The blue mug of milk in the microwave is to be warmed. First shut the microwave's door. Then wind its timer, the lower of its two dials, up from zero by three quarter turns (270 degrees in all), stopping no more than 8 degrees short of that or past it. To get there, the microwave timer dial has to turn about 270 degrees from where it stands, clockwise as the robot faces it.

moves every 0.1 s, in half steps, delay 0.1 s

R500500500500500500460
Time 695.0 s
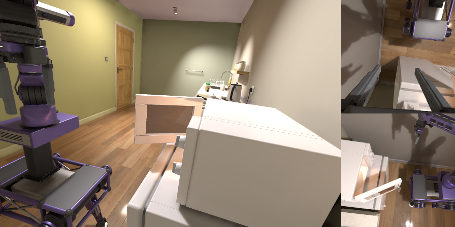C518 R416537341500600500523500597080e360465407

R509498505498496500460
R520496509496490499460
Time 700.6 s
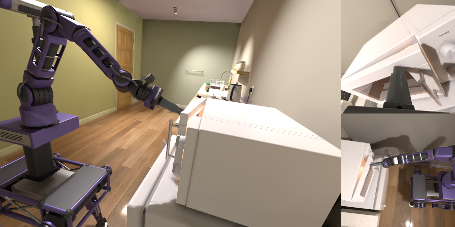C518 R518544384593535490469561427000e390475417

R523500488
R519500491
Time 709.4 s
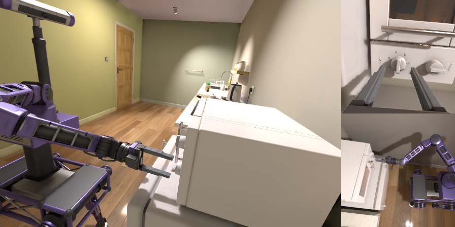C518 R505581354596505472505400498073e370539346

R438500520
R438500518
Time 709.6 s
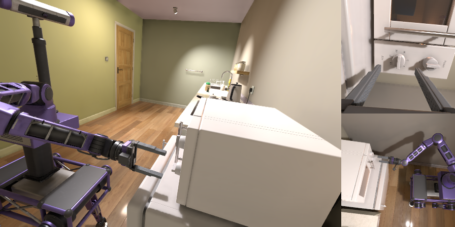C518 R498581357596505472505400498080e365538345

R451500514
R467500509
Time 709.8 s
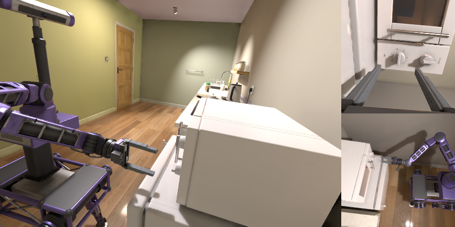C518 R492581358596505472505400498080e361537344

R483500505
hold
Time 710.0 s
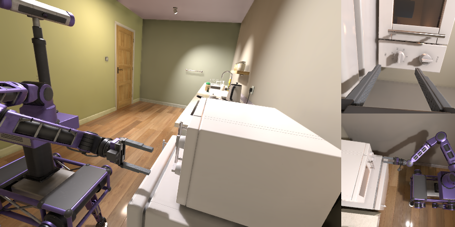C518 R490581359596505472504400498080e359537343

hold
hold
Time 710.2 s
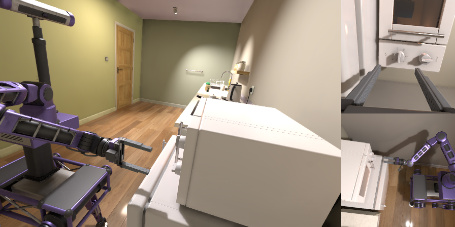C518 R490581359596505472504400498080e359537343

hold
hold
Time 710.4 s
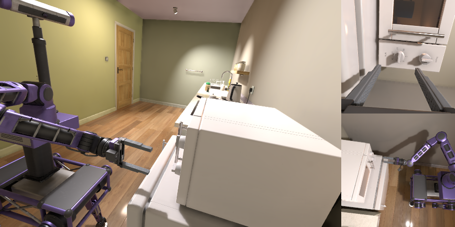C518 R490581359596505472504400498080e359537343

hold
hold
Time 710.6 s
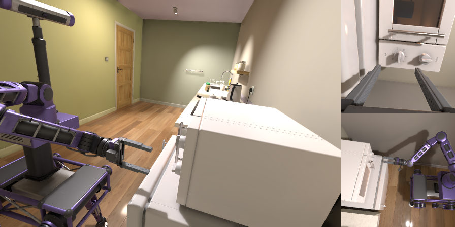C518 R490581359596505472504400498080e359537343

hold
hold
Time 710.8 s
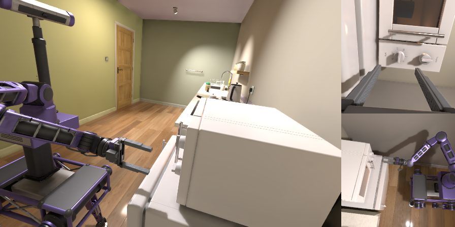C518 R490581359596505472504400498080e359537343

hold
hold
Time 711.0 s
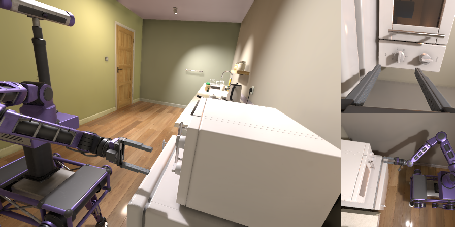C518 R490581359596505472504400498080e359537343

hold
hold
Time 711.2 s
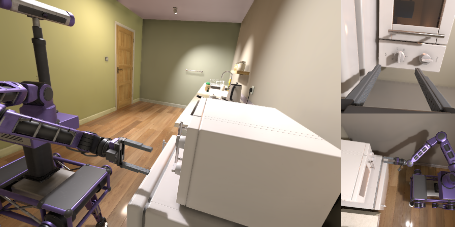C518 R490581359596505472504400498080e359537343

hold
hold
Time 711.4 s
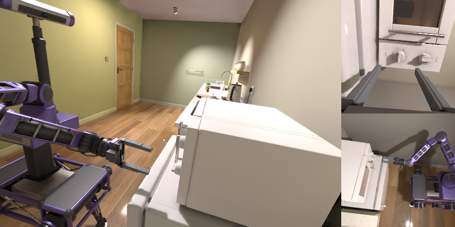C518 R490581359596505472504400498080e359537343

hold
hold
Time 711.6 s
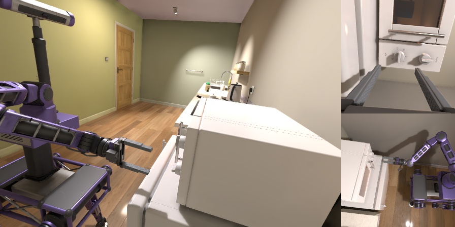C518 R490581359596505472504400498080e359537343

hold
hold
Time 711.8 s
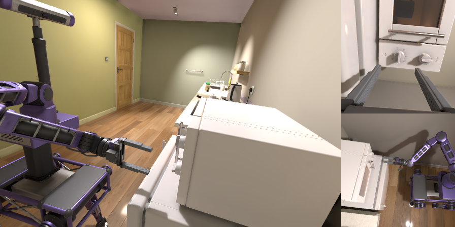C518 R490581359596505472504400498080e359537343

done
